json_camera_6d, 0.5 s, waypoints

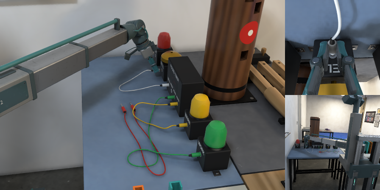R 61 -127 1563, 41 73 55, -17 -54 83, 13. Base. Camera 792, 1 -84 -54
{"arm": {"position": [0.061, -0.127, 1.563], "rotation": [-0.897, 0.431, 0.098, -0.167, -0.536, 0.828], "gripper": 0.013}, "base": [0.000, 0.000, 0.000]}

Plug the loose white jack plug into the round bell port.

{"arm": {"position": [0.085, -0.129, 1.567], "rotation": [-0.888, 0.446, 0.112, -0.166, -0.537, 0.827], "gripper": 0.000}, "base": [0.000, 0.000, 0.000]}
